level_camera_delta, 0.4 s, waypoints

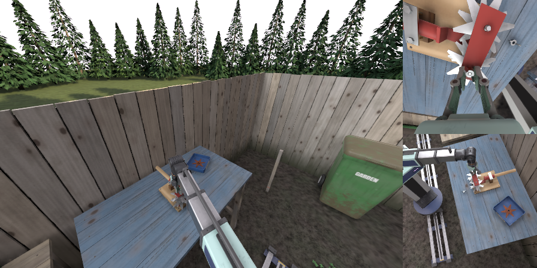R -135 709 557, 0 100 0, 92 0 -38, 17. Base. Camera 840, 0 48 88, 100 0 0

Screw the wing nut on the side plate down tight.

R500500500499505500519 B500500500
